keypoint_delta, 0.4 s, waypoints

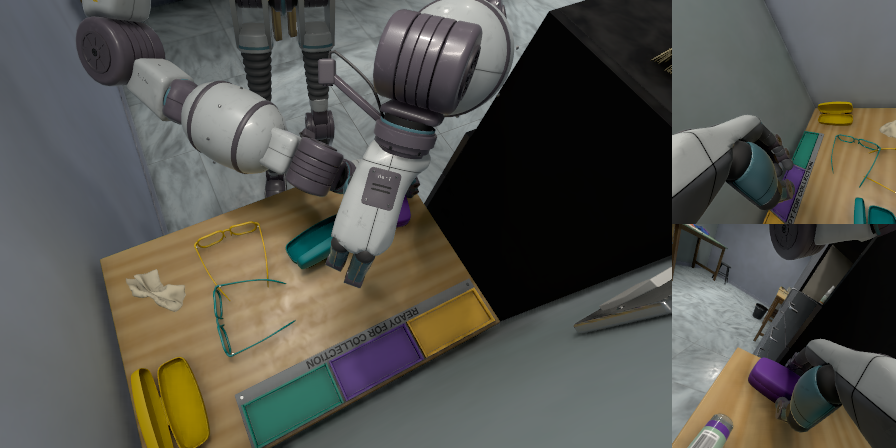R 142 717 418, 19 98 5, 95 -20 24, 60, tips 24 50 149, 30 131 153, 6 130 154. L 52 463 185, 0 100 1, 25 -1 97, 15, tips 21 -40 153, 34 -76 155, 9 -76 155. Base. Camera 743, 6 90 43, 100 -6 0

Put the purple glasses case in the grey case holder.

R500497499505500498496502496t498499500i500497501m500500501 L500495500500500498500500498t499500499i500500500m500499500 B500500500
